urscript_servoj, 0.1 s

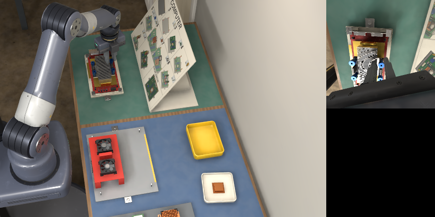R joints -53 49 71 0 59 -57, 378 426 878, 0 0 -100, 94 35 0, 20. Torso joints 484. Base. Camera 236 -845 2269, 17 57 -80, 98 -21 6
servoj([-0.9282, 0.8615, 1.2445, 0.0024, 1.0379, -0.9985])
rq_move(209)
set_torso([0.484])
set_base([0.000, 0.000, 0.0000])

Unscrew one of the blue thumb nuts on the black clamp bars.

servoj([-0.9238, 0.8645, 1.2379, 0.0041, 1.0414, -0.5152])
